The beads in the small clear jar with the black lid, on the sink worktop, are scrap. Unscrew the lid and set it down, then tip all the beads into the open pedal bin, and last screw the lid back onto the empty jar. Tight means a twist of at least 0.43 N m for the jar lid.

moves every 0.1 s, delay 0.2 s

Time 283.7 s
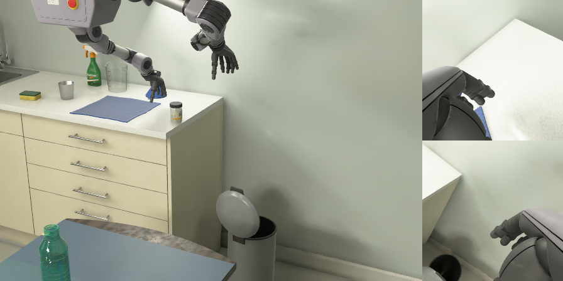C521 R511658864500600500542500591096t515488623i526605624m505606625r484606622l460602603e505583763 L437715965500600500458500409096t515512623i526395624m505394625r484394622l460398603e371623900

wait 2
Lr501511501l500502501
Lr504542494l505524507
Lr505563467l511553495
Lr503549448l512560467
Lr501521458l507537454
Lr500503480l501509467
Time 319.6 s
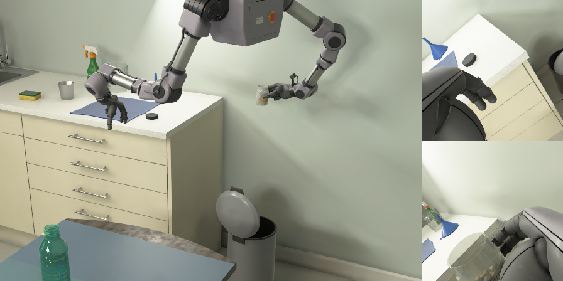C521 R565708954408537489488500599050t515513624i523579625m505578626r488543556l472540551e632625894 L403712857500600500457500410082t515502624i525405625m505405625r489460566l473462560e461659802

hold
hold
hold
hold
hold
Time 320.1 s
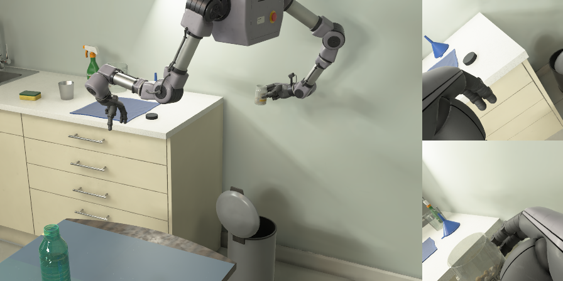C521 R564708955408537488487500599050t515513624i523579625m505578626r488543556l472540551e632625896 L404712856500600500458500409082t515502624i525405625m505405625r489460566l473462560e462659802

R500501500 L500501500
R500503500 L500503500
R500506500e501506501 L500506500e500507500
R500509500e502509502 L500509500e500512500
R501513500e502512501 L500513500e500515500
R500515500e500515500 L500515500e500516500
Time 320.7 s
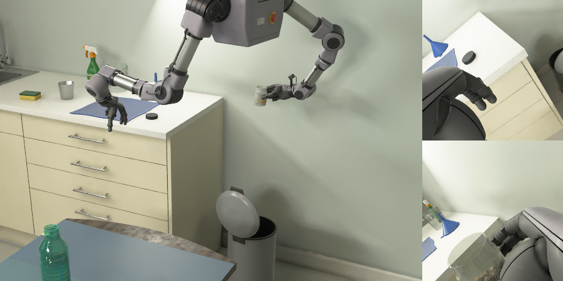C521 R564710955408537488487500599050t515513624i523579625m505578626r488543556l472540551e631627896 L403714856500600500458500409082t515502624i525405625m505405625r489460566l473462560e463660802

R500519500e500519500 L500519500e500519500
R500521500e499521500 L500521500e500520500
R500524500e498524498 L500524500e500520501
R500526500t504543487e496527497 L500526500e500521501
R500524500e498524499 L500524500e500521501
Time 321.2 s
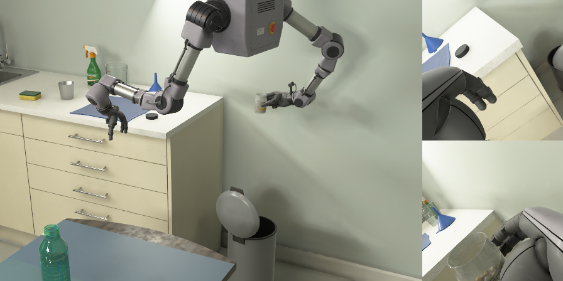C521 R564720955408537488487500599050t515513624i523579625m505578626r488543556l472540551e631636896 L404724856500600500458500409082t515502624i525405625m505405625r489460566l473462560e463670802

R500520500e500520501 L500521500e500521500
R500519501e501519501 L500519500e500521500
R500520500e501520501 L500520500e500521500
R500522500e499522500 L500522500e500521500
R500520500e500520500 L500520500e500520500
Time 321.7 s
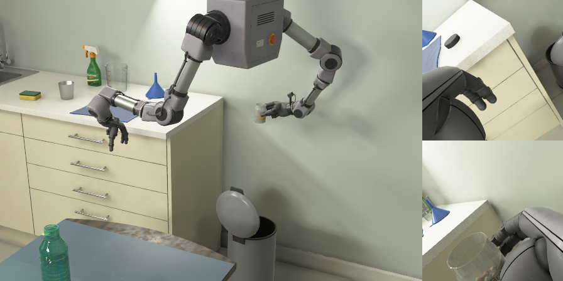C521 R564732955408537488487500599050t515513624i523579625m505578626r488543556l472540551e631649896 L403736856500600500458500409082t515502624i525405625m505405625r489460566l473462560e462681802

R500519500e501519501 L500519500e500520500
R500520500e501519500 L500520500e500520500
R500521500e500520501 L500521500e500521500
R500521500e500521500 L500521500e500521500
R500520500e501520501 L500520500e500521500
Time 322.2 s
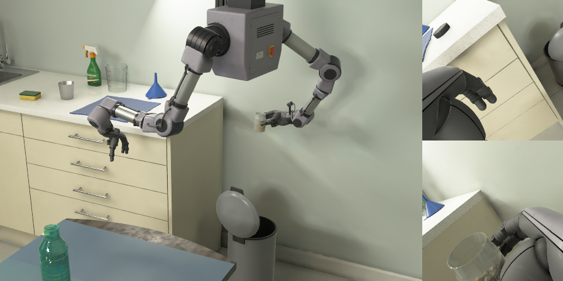C521 R564744955408537488487500599050t515513624i523579625m505578626r488543556l472540551e631660896 L404748856500600500458500409082t515502624i525405625m505405625r489460566l473462560e462692802

R500521500e500521500 L500521500e500521500
R501521500e500521500 L500521500e500521500
R500519500e501519501 L500520500e500520500
R500521501e500521500 L500521500e500521500
R500521500e500521500 L500521500e500521500
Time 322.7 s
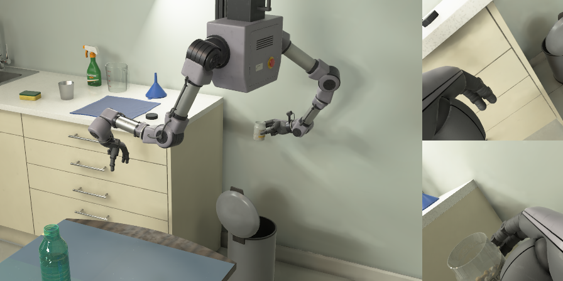C521 R564755955408537488487500599050t515513624i523579625m505578626r488543556l472540551e631672896 L403759856500600500458500409082t515502624i525405625m505405625r489460566l473462560e462704802

R500521500e501521500 L500521500e500522500
R500521500e500521500 L500521500e500522500
R500520500e500520500 L500520501e500520500
R500520500e500520500 L500521500e500521500
R500521500e500521500 L500521500e500521500
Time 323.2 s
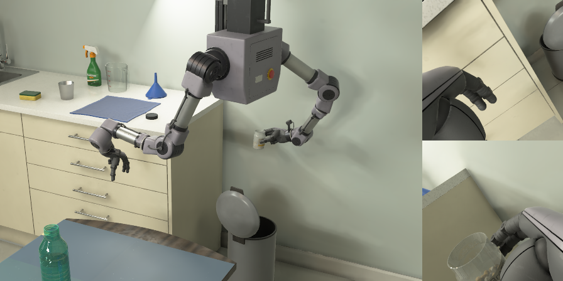C521 R564767955408537488487500599050t515513624i523579625m505578626r488543556l472540551e631683896 L403771856500600500458500409082t515502624i525405625m505405625r489460566l473462560e462715802

R500522500e499522500 L501522500e500521500
R500521500e500521500 L500521500e500521500
R500520500e500520500 L500520500e500521500
R500520500e500520500 L500520500e500520500
R500520500e501520501 L500520500e500521500
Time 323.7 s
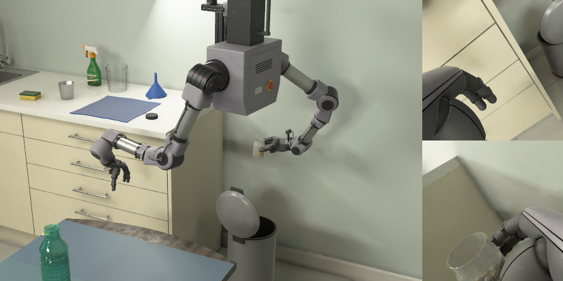C521 R564778955408537488487500599050t515513624i523579625m505578626r488543556l472540551e630695896 L404782856500600500458500409082t515502624i525405625m505405625r489460566l473462560e463727802

R500521500e501520501 L500521500e500521500
R501521500e500521500 L500521500e500521500
R500520500e500521500 L500521500e500521500
R500520500e501520501 L500520500e500520500
R500520501e500520500 L500520500e500521500
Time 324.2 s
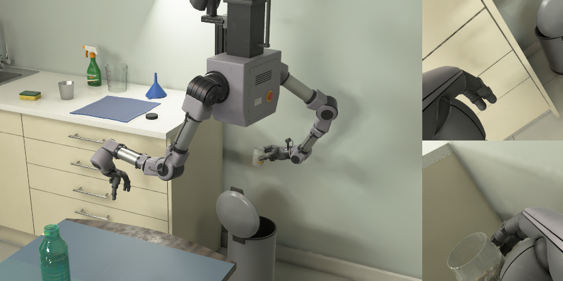C521 R564789955408537488487500599050t515513624i523579625m505578626r488543556l472540551e631706896 L404794856500600500458500409082t515502624i525405625m505405625r489460566l473462560e463738802

R500521501e500521500 L500521500e500521500
R500520500e500520500 L500520500e500520500
R500520500e500520500 L500520500e500521500
R500518500e502518501 L500518500e500521500
R500516500e504514503 L500516500e500521499
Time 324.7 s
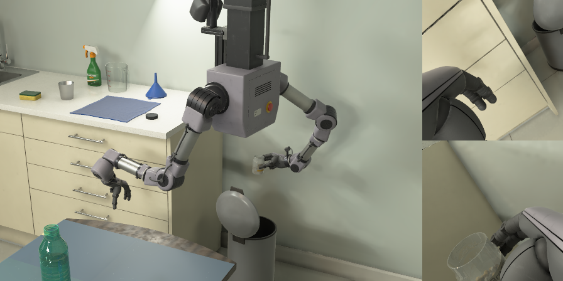C521 R564800955408537488487500599050t515513624i523579625m505578626r488543556l472540551e631717896 L404805856500600500458500409082t515502624i525405625m505405625r489460566l473462560e463749802

R500513500e503512502 L500513500e500518499
R500509500e502509501 L500509500e500511500
R500506500e500506500 L500506500e500505501
R500503500
hold
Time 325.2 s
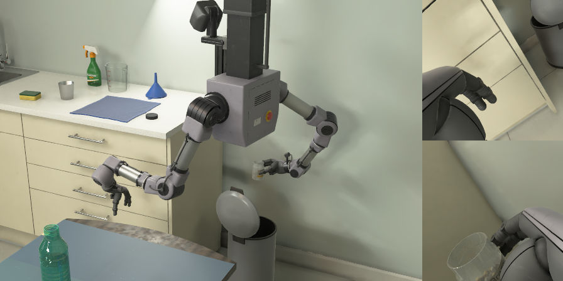C521 R564807955408537488487500599050t515513624i523579625m505578626r488543556l472540551e632725897 L404811856500600500458500409082t515502624i525405625m505405625r489460566l473462560e463759802

hold
hold
R500508499505498497500
R501516499511496493500
R502525498518494489500
R501532497523492485500
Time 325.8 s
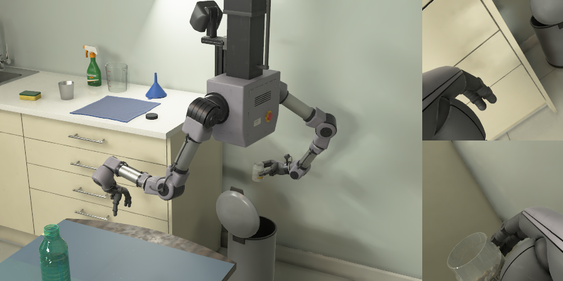C521 R564810955409541488485496599050t515513624i523579625m505578626r488543556l472540551e631727896 L404812856500600500458500409082t515502624i525405625m505405625r489460566l473462560e463759802

R500536496525491484500
R498539496526491483500
R497539497525491484500
R497537497524491484500
R497535496525491484500
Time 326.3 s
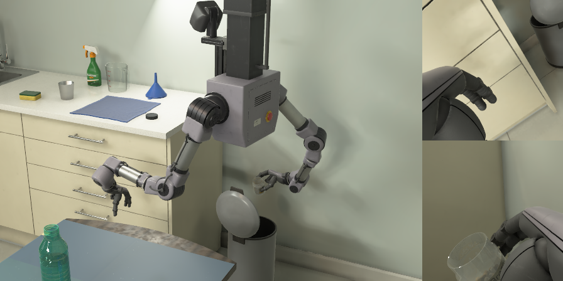C521 R565829953425566500465460585050t515513624i523579625m505578626r488543556l472540551e620741891 L404812856500600500458500409082t515502624i525405625m505405625r489460566l473462560e463759802

R497532496525491484500
R497528495525491483500
R497522496525491484500
R498515496523492485500
R498508497520493487500
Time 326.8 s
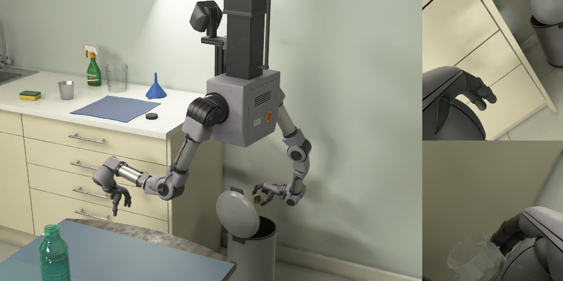C521 R564847952445580525438441552050t515513624i523579625m505578626r488543556l472540551e603754892 L404812856500600500458500409082t515502624i525405625m505405625r489460566l473462560e463759802

R498502496518494489500
R498498496516495490500
R497496495515495490500
R497495495515495491500
R496494495516495491500
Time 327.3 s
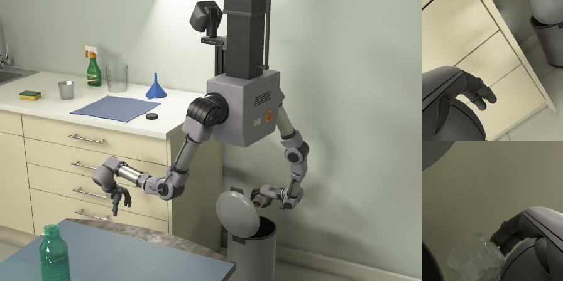C521 R563850951458577548421443522050t515513624i523579625m505578626r488543556l472540551e600756890 L404812856500600500458500409082t515502624i525405625m505405625r489460566l473462560e463759802

R496495495516495491500
R496496494515495491500t504547484i498474494m500475491
R496496494515495491500
R497496494515495491500
R497497493515495491500
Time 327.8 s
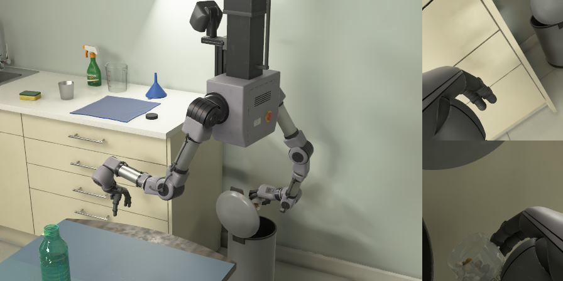C521 R561847948465567566411454498050t514513624i523578625m505578626r488543556l472540551e604753884 L404812856500600500458500409082t515502624i525405625m505405625r489460566l473462560e463759802

R497498492516495491500
R497499492516495492500
R497499493516496491500
R497499493516496491500
R498499492516496491500
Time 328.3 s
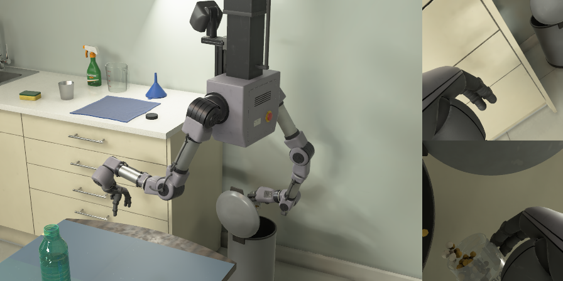C521 R559845945467550580406473479049t514513624i523578625m505577626r488543556l472540551e604753880 L404812856500600500458500409082t515502624i525405625m505405625r489460566l473462560e463759802

R498500493515496491500
R499501493515496491500
R499501493516496491500
R499501494516496491500
R500502494515496491500
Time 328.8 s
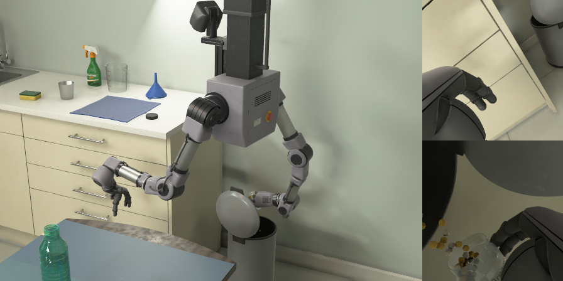C521 R559844941468529590406497467049t514513624i523578625m505577626r488543556l472540551e602754876 L404812856500600500458500409082t515502624i525405625m505405625r489460566l473462560e463759802

R500502495512497493500
R500501497509498495500
hold
R500500500501499499500
hold
